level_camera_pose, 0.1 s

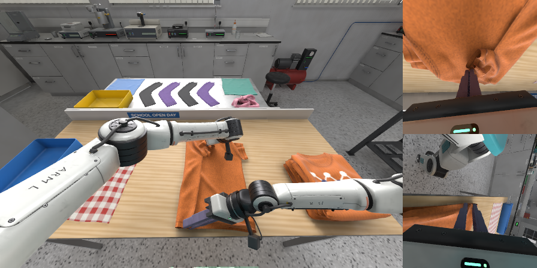R -39 525 96, -77 63 -12, -64 -77 0, 15. L 58 517 447, -16 84 52, -96 0 -29, 2. Base. Head 0 46. Camera 551, 0 72 70, 100 0 0
R490631274423563488436423500015 L514629362484584552404500471002 B500500500 E500500

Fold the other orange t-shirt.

R490632274424563487436423500016 L514629362484584552404500470016
